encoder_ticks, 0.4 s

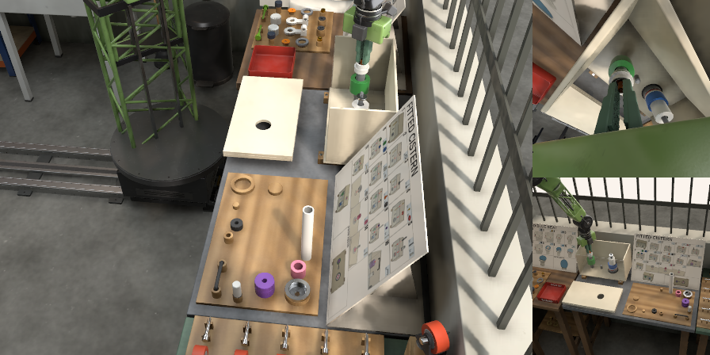R joints -18 48 107 0 25 -89, 798 246 953, 0 0 -100, 95 30 0, 8. Torso joints 783. Base. Camera 1702 -682 1819, -58 39 -71, 58 82 -2
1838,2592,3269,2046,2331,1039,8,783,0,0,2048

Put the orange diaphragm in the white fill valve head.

1839,2592,3269,2046,2331,1038,20,783,0,0,2048
